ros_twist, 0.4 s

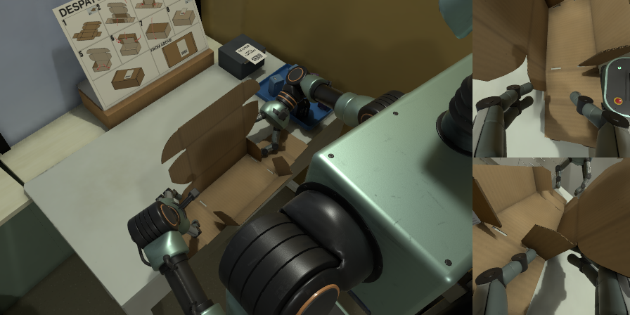R 509 -105 32, -15 87 -46, 71 42 56, 48, tips 0 -32 145, 12 33 146, -12 33 146. L 425 166 64, 38 -46 -80, -93 -15 -35, 57, tips 0 38 146, 12 -36 147, -12 -36 146. Base. Camera -22 375 926, 47 -38 -80, -60 -80 3

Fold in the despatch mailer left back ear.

right_twist: {linear: {x: 0.001, y: 0.001, z: -0.001}, angular: {x: 0.00, y: 0.00, z: 0.00}}
right_gripper: {position: 0.069}
right_thumb: {thumb_x: 0.000, thumb_y: 0.000, thumb_z: 0.000}
right_index: {index_x: 0.000, index_y: 0.000, index_z: 0.000}
right_middle: {middle_x: 0.000, middle_y: 0.000, middle_z: 0.000}
left_twist: {linear: {x: 0.037, y: -0.009, z: -0.046}, angular: {x: -0.03, y: 0.42, z: 0.01}}
left_gripper: {position: 0.056}
left_thumb: {thumb_x: 0.000, thumb_y: 0.003, thumb_z: 0.000}
left_index: {index_x: 0.000, index_y: -0.003, index_z: 0.000}
left_middle: {middle_x: 0.000, middle_y: -0.003, middle_z: 0.000}
cmd_vel: {linear: {x: 0.000, y: 0.000}, angular: {z: 0.000}}
